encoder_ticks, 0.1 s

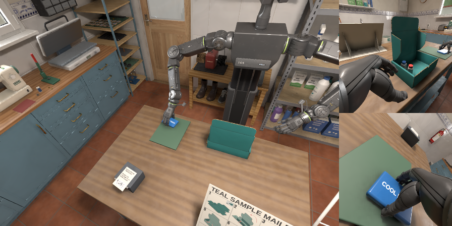R joints -4 74 -38 96 18 -30 73, 405 -462 871, 0 0 -100, 96 -29 0, 65, tips 13 1 106, 18 78 106, 3 79 105, -11 79 102, -23 77 91. L joints 88 75 -134 115 14 15 95, 381 195 1004, -19 -65 -74, -91 40 -12, 48, tips 13 -9 104, 18 -70 106, 3 -70 105, -10 -70 102, -23 -72 92. Torso joints 878. Base. Camera 1181 -107 1832, -64 -29 -71, -33 94 -9
2007,2886,1618,3145,2249,1703,2882,65,13,1,106,18,78,106,3,79,105,-11,79,102,-23,77,91,3046,2897,523,3351,2208,2215,3126,48,13,-9,104,18,-70,106,3,-70,105,-10,-70,102,-23,-72,92,878,0,0,2048

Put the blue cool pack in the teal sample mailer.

2002,2908,1623,3167,2259,1697,2891,50,13,27,105,17,60,106,4,70,104,-11,74,102,-23,76,91,3046,2898,523,3352,2208,2215,3126,48,13,-8,104,18,-70,106,3,-70,105,-10,-70,102,-23,-71,92,878,0,0,2048
